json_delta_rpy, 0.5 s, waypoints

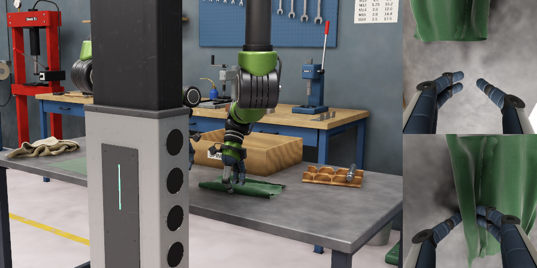R 285 -30 20, 14 1 -99, 99 11 14, 22, tips 0 -22 144, 12 17 147, -12 18 147. L 270 166 57, 21 1 -98, -98 -3 -21, 23, tips 0 21 146, 12 -19 146, -12 -19 146. Base. Camera -1011 -862 458, 79 59 -17, 60 -80 0

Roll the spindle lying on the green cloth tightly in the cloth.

{"right": {"position": {"x": 18.6, "y": 1.6, "z": 22.6}, "grip": 0.06, "thumb": {"thumb_x": 0.0, "thumb_y": 27.7, "thumb_z": -13.2}, "index": {"index_x": 0.0, "index_y": -25.5, "index_z": -11.7}, "middle": {"middle_x": 0.0, "middle_y": -24.7, "middle_z": -10.9}}, "left": {"position": {"x": 0.1, "y": 0.1, "z": 0.0}, "thumb": {"thumb_x": 0.0, "thumb_y": 0.7, "thumb_z": 0.1}, "index": {"index_x": 0.0, "index_y": -0.8, "index_z": 0.0}, "middle": {"middle_x": 0.0, "middle_y": 0.5, "middle_z": -0.1}}, "base": {"forward": 0.1, "left": 0.0, "turn_left": 0.0}}
